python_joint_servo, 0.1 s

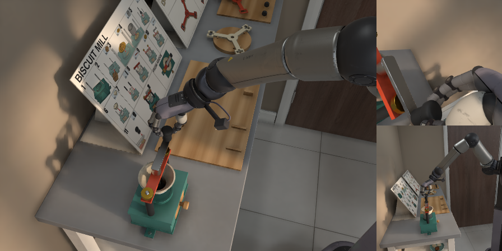R joints 139 11 -53 106 -70 34 72, 441 -497 207, 12 -9 -99, 88 -46 15, 19, tips 9 22 104, 19 52 105, 9 54 105, -9 36 47. Torso joints 848. Base. Camera 668 -31 893, -32 -52 -79, -85 53 -1
arm.servo_j([2.426, 0.186, -0.919, 1.852, -1.227, 0.589, 1.255])
arm.gripper.move(0.019)
arm.move_thumb(0.009, 0.022, 0.104)
arm.move_index(0.019, 0.052, 0.105)
arm.move_middle(0.009, 0.054, 0.105)
arm.move_ring(-0.009, 0.036, 0.047)
torso.move(0.848)
base.move(0.000, 0.000, 0.000)

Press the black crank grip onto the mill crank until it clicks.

arm.servo_j([2.408, 0.200, -0.908, 1.845, -1.220, 0.587, 1.249])
arm.gripper.move(0.004)
arm.move_thumb(0.019, 0.059, 0.085)
arm.move_index(0.017, 0.035, 0.098)
arm.move_middle(0.004, 0.035, 0.096)
